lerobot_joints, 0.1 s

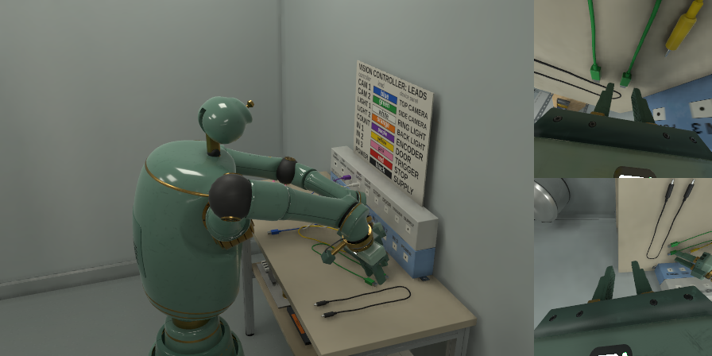R joints 32 132 -29 127 135 -47 10, 409 -429 1017, 41 10 -91, -24 97 0, 31. L joints 88 0 -88 69 91 -61 19, 575 -152 840, 22 -52 -83, 92 40 -1, 32. Torso joints 238. Base. Camera -135 -1414 1766, 25 88 -40, 96 -28 -3
{"right_j1.pos": 32.0, "right_j2.pos": 131.8, "right_j3.pos": -28.5, "right_j4.pos": 127.1, "right_j5.pos": 134.9, "right_j6.pos": -47.2, "right_j7.pos": 10.0, "right_grip.pos": 28, "left_j1.pos": 87.6, "left_j2.pos": 0.3, "left_j3.pos": -87.9, "left_j4.pos": 68.8, "left_j5.pos": 90.9, "left_j6.pos": -61.0, "left_j7.pos": 19.1, "left_grip.pos": 29, "t1.pos": 237.6, "forward.pos": 0.0, "left.pos": 0.0, "turn_left.pos": 0.0}

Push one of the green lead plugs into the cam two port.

{"right_j1.pos": 32.0, "right_j2.pos": 131.7, "right_j3.pos": -28.5, "right_j4.pos": 127.1, "right_j5.pos": 134.8, "right_j6.pos": -47.2, "right_j7.pos": 10.1, "right_grip.pos": 28, "left_j1.pos": 87.2, "left_j2.pos": 0.2, "left_j3.pos": -87.9, "left_j4.pos": 68.3, "left_j5.pos": 90.9, "left_j6.pos": -60.7, "left_j7.pos": 18.5, "left_grip.pos": 32, "t1.pos": 237.6, "forward.pos": 0.2, "left.pos": 0.0, "turn_left.pos": 0.0}
